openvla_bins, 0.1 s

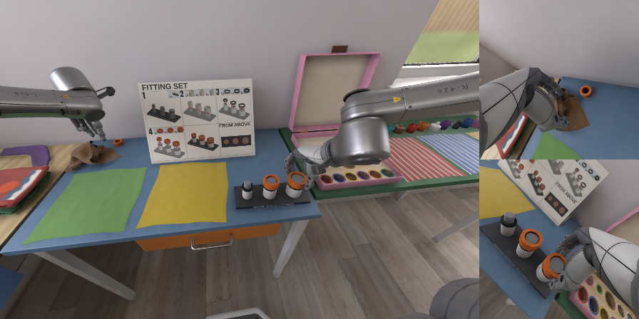R 180 57 545, 0 74 67, -37 -63 68, 60, tips 12 13 134, 26 89 135, 7 89 136, -11 44 71. L -538 -95 672, 1 75 67, 86 33 -39, 50, tips 13 -18 134, 26 -83 135, 7 -84 135, -11 -44 71. Base. Head -8 42. Camera 1249, 0 -74 -67

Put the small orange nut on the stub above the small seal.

128 128 128 128 128 128 148 128 128 128 128 128 128 128 128 128 128 128 128 126 123 141 128 124 125 122 128 128 128 128 128 128 128 128 128 128 128 128 128 128 128 128 128
